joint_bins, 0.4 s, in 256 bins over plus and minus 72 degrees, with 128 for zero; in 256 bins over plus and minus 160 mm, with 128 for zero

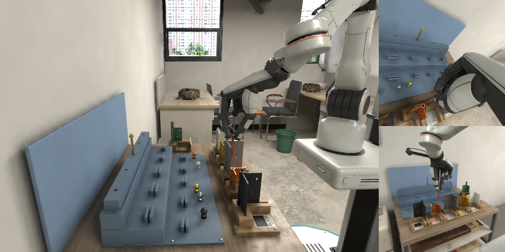R joints -40 2 115 -68 77 84, 522 189 153, 6 -5 -100, 71 -70 8, 2, tips 22 55 176, 33 80 178, 8 78 178, -14 60 79, -31 60 72. Torso joints 485. Base. Camera 675 801 359, -3 -96 -29, -100 4 0

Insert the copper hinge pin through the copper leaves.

128 129 128 128 128 129 0 128 128 128 128 128 128 128 128 128 128 128 128 128 128 128 128 128 128 128
